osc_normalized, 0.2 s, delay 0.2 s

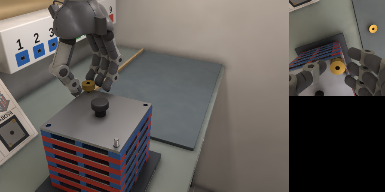R 646 191 201, 0 0 -100, -13 -99 0, 39, tips 0 -32 175, 30 28 178, 0 30 178, -30 28 177. Base. Camera 270 530 462, 47 -72 -51, -82 -57 4

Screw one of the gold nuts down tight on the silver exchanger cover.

[-0.005, -0.002, 0.005, 0.008, 0.007, 0.629, 0.48, 0.000, 0.000, 0.000, 0.000, 0.000, 0.000, 0.000, 0.000, 0.000, 0.000, 0.000, 0.000, 0.000, 0.000, 0.000]
